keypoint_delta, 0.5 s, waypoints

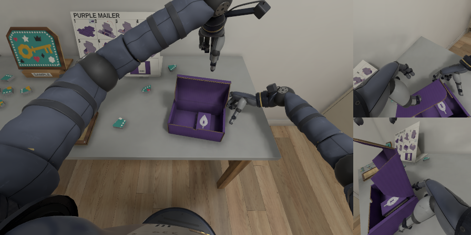R 193 544 423, -71 59 -39, -48 0 88, 96, tips 15 -12 123, 23 105 125, 6 106 125, -10 40 66, -21 39 59. L 123 334 471, 4 99 -15, -21 -14 -97, 56, tips 15 -12 124, 24 -82 125, 6 -82 125, -10 -41 66, -21 -39 60. Base. Camera 602, 0 81 58, 100 0 0

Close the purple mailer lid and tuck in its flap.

R499500490504500497500501495t499500500i500502499m500500500r500500500l500500500 L499530486503501505498499497t500499500i500500500m500501500r500500499l500500500 B500500500
